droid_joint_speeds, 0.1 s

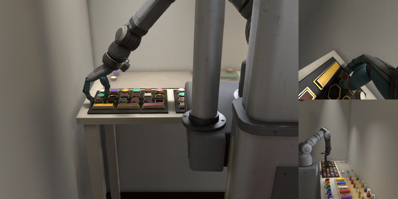R joints -32 50 31 98 18 10 -65, 263 460 25, 0 0 -100, -10 99 0, 28, tips 13 19 104, 18 59 106, 3 59 106. Torso joints 501. Base. Camera -618 224 430, 91 7 -42, 7 -100 -2

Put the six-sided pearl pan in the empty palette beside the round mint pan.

[-0.04, -0.16, -0.04, 0.03, 0.04, 0.08, 0.10, 0.66, 0.000, 0.000, 0.000, 0.000, 0.000, 0.000, 0.000, 0.000, 0.000, 0.000, 0.000, 0.000, 0.00]
